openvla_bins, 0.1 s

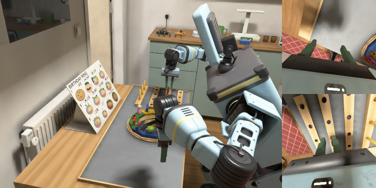R 184 -54 1595, -3 90 44, -98 -12 17, 22. L 82 226 958, -3 89 45, -5 -45 89, 80. Base. Camera 781, 3 -89 -45

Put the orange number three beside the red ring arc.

128 125 135 128 128 128 51 128 128 128 128 128 128 185 128 128 128
